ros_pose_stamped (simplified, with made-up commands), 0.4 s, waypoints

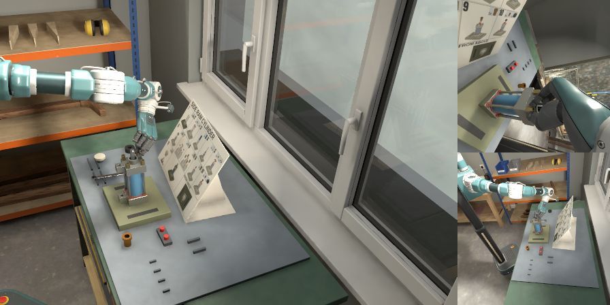R 423 -422 1001, -45 30 -84, -57 -82 1, 0, tips 15 35 124, 16 56 126, 6 45 63, -10 43 56, -22 42 51. Base. Camera -697 -1204 1920, 77 31 -56, 40 -91 6
pose: {position: {x: 0.4228, y: -0.4224, z: 1.0009}, orientation: {x: -0.914, y: 0.289, z: 0.272, w: 0.080}}
gripper: {position: 0.0003}
thumb: {thumb_x: 0.0149, thumb_y: 0.0353, thumb_z: 0.1237}
index: {index_x: 0.0161, index_y: 0.0563, index_z: 0.1260}
middle: {middle_x: 0.0064, middle_y: 0.0449, middle_z: 0.0630}
ring: {ring_x: -0.0100, ring_y: 0.0433, ring_z: 0.0556}
little: {little_x: -0.0219, little_y: 0.0419, little_z: 0.0508}
base: {forward: 0.0000, left: 0.0000, turn_left: 0.000}

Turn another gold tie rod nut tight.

pose: {position: {x: 0.4224, y: -0.4240, z: 1.0021}, orientation: {x: -0.916, y: 0.282, z: 0.273, w: 0.078}}
gripper: {position: 0.0036}
thumb: {thumb_x: 0.0155, thumb_y: 0.0329, thumb_z: 0.1234}
index: {index_x: 0.0160, index_y: 0.0595, index_z: 0.1263}
middle: {middle_x: 0.0063, middle_y: 0.0449, middle_z: 0.0629}
ring: {ring_x: -0.0101, ring_y: 0.0436, ring_z: 0.0554}
little: {little_x: -0.0213, little_y: 0.0410, little_z: 0.0514}
base: {forward: -0.0001, left: -0.0001, turn_left: 0.000}
